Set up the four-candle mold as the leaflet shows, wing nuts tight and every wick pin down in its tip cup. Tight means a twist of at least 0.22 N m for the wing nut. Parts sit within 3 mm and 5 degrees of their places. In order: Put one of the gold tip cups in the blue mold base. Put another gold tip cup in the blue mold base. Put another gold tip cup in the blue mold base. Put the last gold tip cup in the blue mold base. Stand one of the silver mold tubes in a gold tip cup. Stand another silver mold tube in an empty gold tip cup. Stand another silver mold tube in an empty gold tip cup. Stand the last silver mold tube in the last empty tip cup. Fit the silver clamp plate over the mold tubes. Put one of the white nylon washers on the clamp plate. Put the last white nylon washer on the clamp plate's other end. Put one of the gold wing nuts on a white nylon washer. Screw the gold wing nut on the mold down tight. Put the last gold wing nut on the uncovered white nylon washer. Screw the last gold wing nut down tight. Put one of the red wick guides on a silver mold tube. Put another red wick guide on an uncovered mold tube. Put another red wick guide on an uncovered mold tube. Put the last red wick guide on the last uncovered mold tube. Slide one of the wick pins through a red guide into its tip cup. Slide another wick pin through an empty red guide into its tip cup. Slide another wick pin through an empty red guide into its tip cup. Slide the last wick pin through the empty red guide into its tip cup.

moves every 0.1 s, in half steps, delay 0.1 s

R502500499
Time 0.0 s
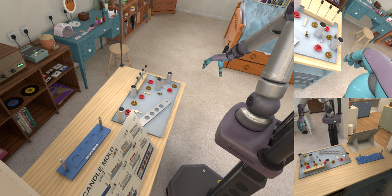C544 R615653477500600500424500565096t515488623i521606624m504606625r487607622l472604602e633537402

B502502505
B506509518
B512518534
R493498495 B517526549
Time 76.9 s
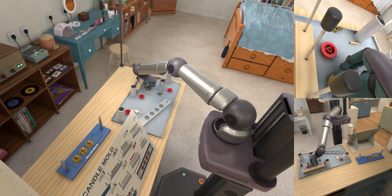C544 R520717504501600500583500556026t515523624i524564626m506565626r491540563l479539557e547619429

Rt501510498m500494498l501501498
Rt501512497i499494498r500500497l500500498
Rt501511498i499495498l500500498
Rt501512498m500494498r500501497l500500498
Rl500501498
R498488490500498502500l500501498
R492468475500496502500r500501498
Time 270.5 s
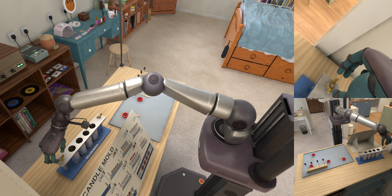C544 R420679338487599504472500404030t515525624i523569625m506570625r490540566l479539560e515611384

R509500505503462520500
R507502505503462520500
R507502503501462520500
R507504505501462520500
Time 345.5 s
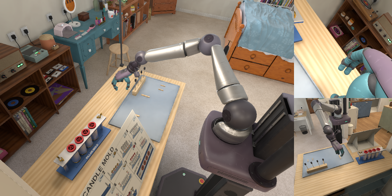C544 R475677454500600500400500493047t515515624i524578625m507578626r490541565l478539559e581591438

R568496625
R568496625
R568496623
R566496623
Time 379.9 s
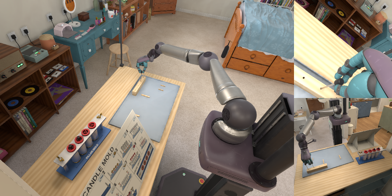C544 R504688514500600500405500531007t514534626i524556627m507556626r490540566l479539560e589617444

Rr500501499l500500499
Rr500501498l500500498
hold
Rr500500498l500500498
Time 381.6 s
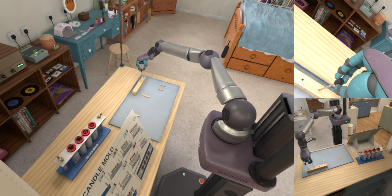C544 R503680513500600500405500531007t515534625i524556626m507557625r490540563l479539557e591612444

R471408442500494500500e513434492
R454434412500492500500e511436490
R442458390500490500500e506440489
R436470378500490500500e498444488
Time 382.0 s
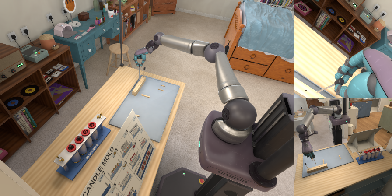C544 R498668504500600500404500528007t515535625i524556626m507557625r490540563l479539557e592604443

R434474377500490500500e490446485
R434476375500490500500e481450485
R436478374500490500500
R436480374500490500500
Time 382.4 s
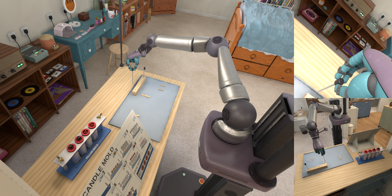C544 R487664484500600500403500522007t515535625i524556626m507557625r490540563l479539557e592594441

R434478375500488500500
R434478377498488500500
R434478377498490500500e454462475
R434478377498490500500e449464474
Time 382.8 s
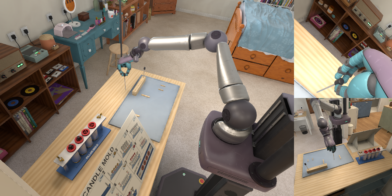C544 R476661463500600500401500516007t515535625i524556626m507557625r490540563l479539557e586586437

R436478376500490500500e447464470
R436478376500490500500e442468469
R436478376500490500500e440470465
R434478377500490500500e438474463
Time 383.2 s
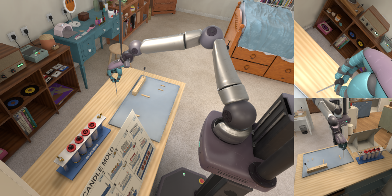C544 R465658443500600500401500511007t515535625i524556626m507557625r490540563l479539557e577580432

R434478377500490500500e435476460
R434478377500490502500e433480458
R434478377500490502500e432482456
R436478378500490500500e432488454
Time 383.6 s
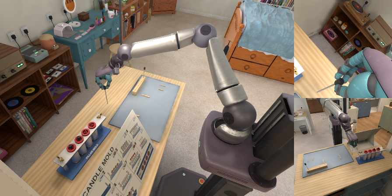C544 R453654423500600500400500505007t515535625i524556626m507557625r490540563l479539557e567575426

R434478379500488500500e430492452
R436478378500488500500e429496450
R436478376500490500500e429500446
R437478380500490502500e431504446
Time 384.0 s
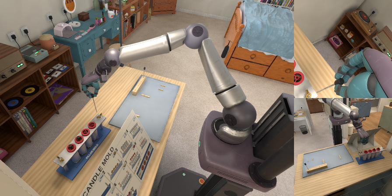C544 R441650400500600500400500498007t515535625i524556626m507557625r490540563l479539557e552573416

R442480392500492502500e437508449
R453484410500492502500
R473488442
hold
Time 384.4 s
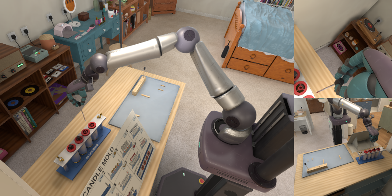C544 R432648386500600500400500493007t515535625i524556626m507557625r490540563l479539557e545574409

R498496490
R502498500500500500500
hold
hold
R511512480
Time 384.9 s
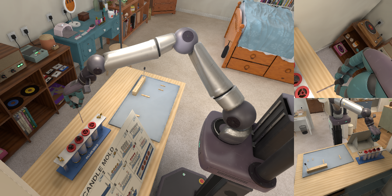C544 R431648383500600500400500493007t515535625i524556626m507557625r490540563l479539557e543574407

R520524462
R523534454
R520534460
R514528475
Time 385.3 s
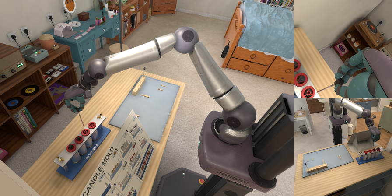C544 R433651379500600500400500493007t515535625i524556626m507557625r490540563l479539557e543572406

R508520489
R506516497
R504516499
Rm500498499
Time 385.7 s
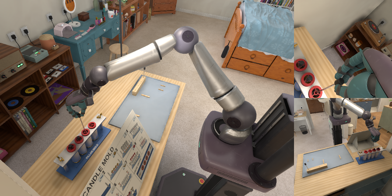C544 R435655376500600500400500493007t515535625i524556626m507557625r490540563l479539557e542572404

hold
hold
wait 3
R505500503
hold
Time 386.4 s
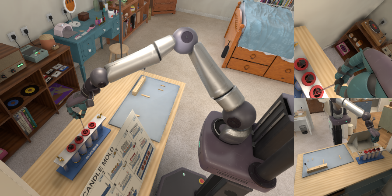C544 R435657376500600500400500493007t515534625i524556626m507557625r490540563l479539557e541572404

hold
R502498502
hold
hold
R504506501
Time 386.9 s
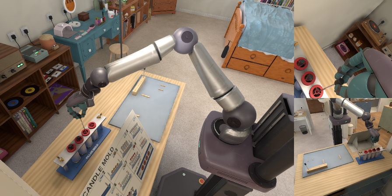C544 R435657376500600500400500493007t515534625i524556626m507557625r490540563l479539557e542572404

R506514501500500502500
R509530503499500504500e497510509
R511540502
R511554502499500504500
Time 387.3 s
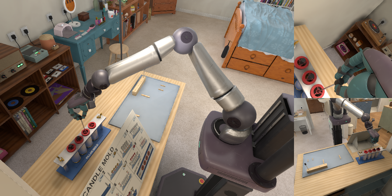C544 R436661376498600500400498493007t515534625i524556626m507557625r490540563l479539557e541573405

R511562502499500506500
R508568501
R506568501499500504500
R504562501
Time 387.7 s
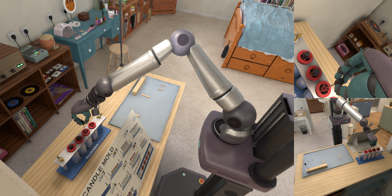C544 R436671377496600499400496493007t515534625i524556626m507557625r490540563l479539557e540575404

R502556500
R504546501e481524497
R502538500e486522498
R502528502e488518498
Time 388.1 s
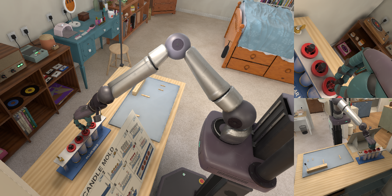C544 R436680377496600499400495493007t515534625i524556626m507557625r490540563l479539557e536578402

R502524500e487514494
R502520502e489512496
R502514502e491508495
R502508500
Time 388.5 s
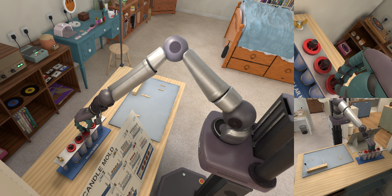C544 R436684377496600499400495493007t515534625i524556626m507557625r490540563l479539557e534580402

hold
R504500499
hold
hold
hold
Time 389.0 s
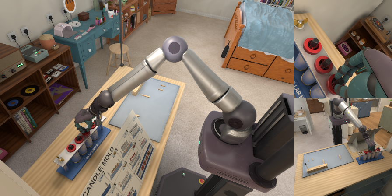C544 R436685377495600499400495493007t515534625i524556626m507557625r490540563l479539557e533580401

Rt501503500i500498500m500499500
Rt500501500i500499500m500499500
Rt500498500i500502500m500502500
Rt500496500i500504500m500505500
Rt500494500i501510500m500508500r500500501l500500501
Rt500496499i499507499m500506500r500500502l500500502
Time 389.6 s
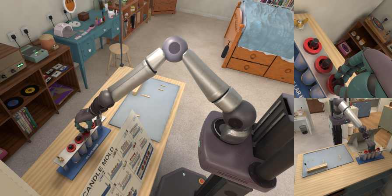C544 R436685377495600499400495493011t514532625i524558626m507558625r490540563l479539557e533580401

Rt500499499i499504499
Rr500500502
Ri500499500l500500501
hold
hold
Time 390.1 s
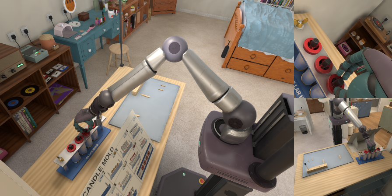C544 R436685377495600499400495493020t514529624i524564625m507564625r490540566l478539559e533580401

R502466502500502500500
R507438509500504500500i500501500
R523432545500510500500
R543450582500518498500
R558474612500522498500e559468539
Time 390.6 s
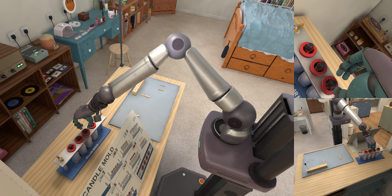C544 R438677380495600499400495496020t514529624i524565625m507564625r490540566l478539559e539574403

R564486626500524498500
R565496629500522498500
R567498631500522498500
R567500631500522500500
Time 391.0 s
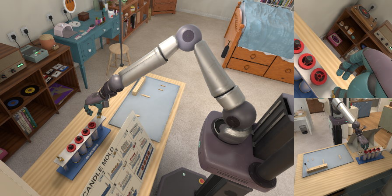C544 R447675398496600500400496508020t514529624i524565625m507564625r490540566l478539559e547571408

R567500631500522500500e558498546
R565502629500522500500e558506548
R565502629500524498500e560512549
R565502629500524498500e560514547
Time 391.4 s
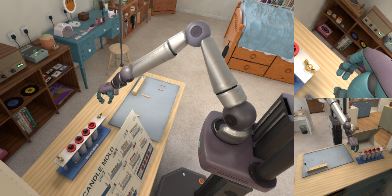C544 R457675420496600500402496521020t514529624i524565625m507564625r490540566l478539559e557570416

R565500631502522498500e560516547
R565500631502522498500e560520545
R565500631500522498500
R567502629500524498500
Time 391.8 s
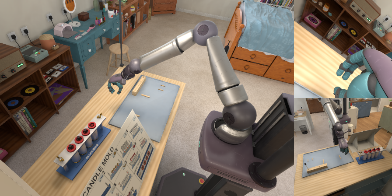C544 R468675442498600501406497533020t514529624i524565625m507564625r490540566l478539559e567572424

R565500629500522500500
R567502629500522500500
R565500629500522500500e552538536
R565500629500524500500e548542535
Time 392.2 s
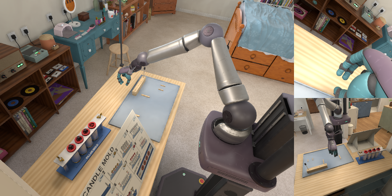C544 R478676464498600500411498545020t514529624i524565625m507564625r490540566l478539559e576577430

R565500629500524498500e543544532
R565500627500522498500e537546529
R567500627500522498500e531550528
R565500629502522500500e524552525
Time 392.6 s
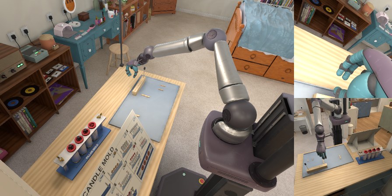C544 R489676486499600500418499557020t514529624i524565625m507564625r490540566l478539559e584584436

R567500629502524500500e518556524
R565500629502524500500
R564500626500522500500
R558500612500520500500
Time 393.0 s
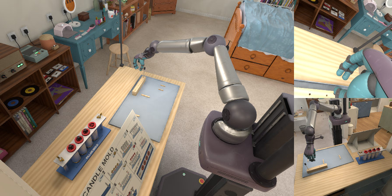C544 R500676508500600500426500567020t514529624i524565625m507564625r490540566l478539559e588593440

R549500593500516498500
R532500560
R519498529502506500500
R507498507
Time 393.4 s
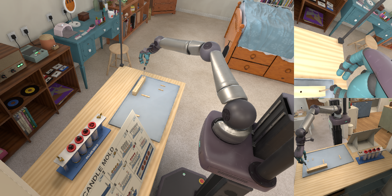C544 R508677525500600499433501574020t514529624i524565625m507564625r490540566l478539559e586602442

hold
hold
hold
hold
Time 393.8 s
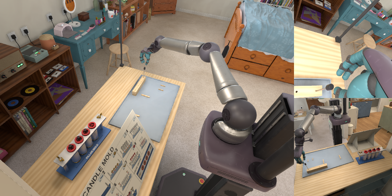C544 R509677526500600500434500575020t514529624i524565625m507564625r490540566l478539559e586603442

hold
R499496494
hold
hold
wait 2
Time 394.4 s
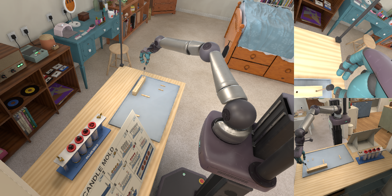C544 R508677526500600500434500575020t514529624i524565625m507564625r490540566l478539559e586602442

R504522497
R508546497
R508562497
R506558497
R504540497
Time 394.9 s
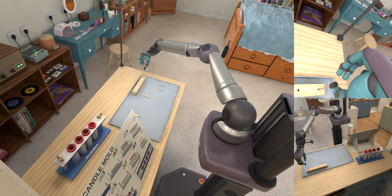C544 R509683526500600500434500575020t514529624i524565625m507564625r490540566l478539559e585605443

hold
hold
hold
hold
